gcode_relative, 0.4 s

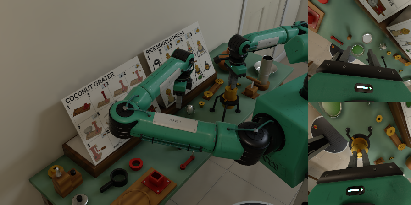R 462 -86 203, 0 0 -100, 97 -25 0, 15. L 484 202 220, 1 0 -100, 71 -71 1, 53. Base. Camera -373 916 1111, 64 -44 -63, -56 -83 0

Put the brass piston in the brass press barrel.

T1 G91 G1 X0.0 Y0.0 Z-26.7 A0.0 B0.0 C0.0 S7.8
